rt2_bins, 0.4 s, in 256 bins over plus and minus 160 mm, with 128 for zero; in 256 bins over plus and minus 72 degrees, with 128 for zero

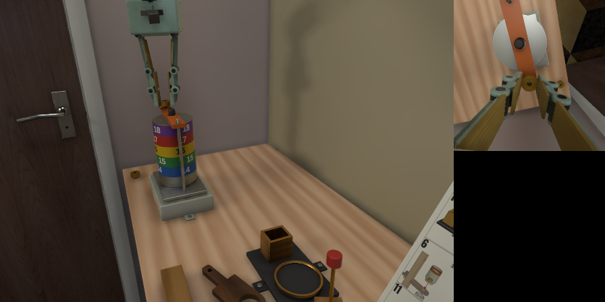R 542 822 1077, 0 0 -100, -94 35 0, 28. Camera 408 -43 1273, 31 87 -39, 94 -35 -3

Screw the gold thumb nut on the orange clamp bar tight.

0 128 127 128 128 128 127 192
